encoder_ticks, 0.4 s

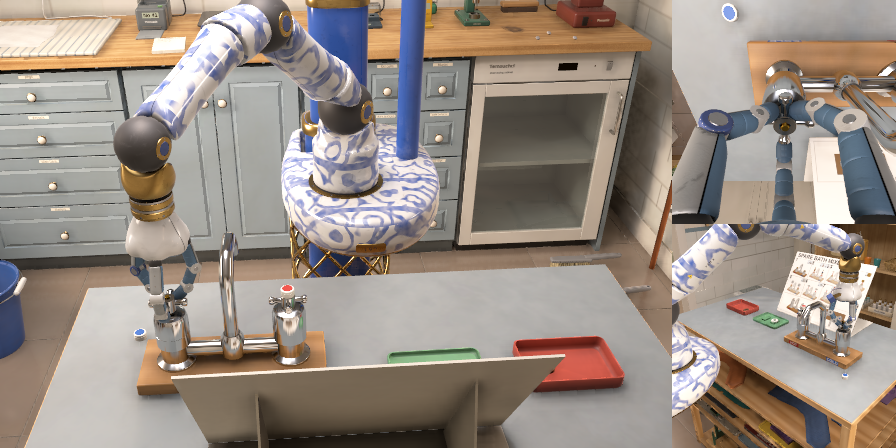R joints 37 42 8 70 -5 68 -89, 539 -305 982, 1 0 -100, 50 87 0, 28, tips 0 -14 145, 13 6 144, -33 19 146. Torso joints 531. Base. Camera 1412 -102 1616, -86 5 -51, 6 100 -1
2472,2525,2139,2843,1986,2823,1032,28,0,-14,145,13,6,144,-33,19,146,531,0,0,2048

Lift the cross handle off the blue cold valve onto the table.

2477,2503,2142,2799,1989,2888,1024,13,0,-7,142,4,3,140,-20,12,142,531,0,0,2048
